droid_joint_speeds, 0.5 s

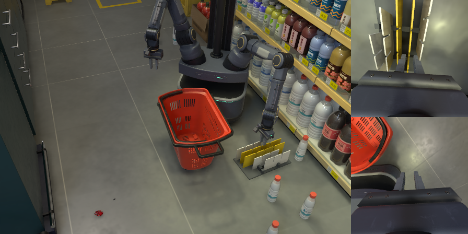R joints 5 2 -14 121 -24 52 -5, 321 -340 485, 0 0 -100, 0 -100 0, 24. L joints 34 68 1 82 -45 26 -43, 454 391 138, 0 0 -100, -77 -63 0, 20. Torso joints 32. Base. Camera 2052 240 1664, -73 -19 -66, -25 97 0

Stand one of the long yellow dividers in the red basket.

[0.00, 0.00, 0.00, 0.00, 0.00, 0.00, 0.00, 0.78, 0.03, 0.21, -0.02, -0.18, -0.01, -0.04, -0.01, 0.82, 0.000, 0.000, 0.000, 0.000]
